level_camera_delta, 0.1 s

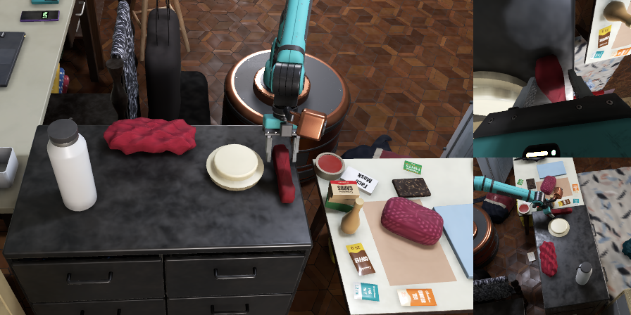R 204 1009 931, 3 91 -41, 100 0 7, 62. Camera 1030, 6 74 67, 100 -8 0

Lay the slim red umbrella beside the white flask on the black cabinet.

R499500500500500500460
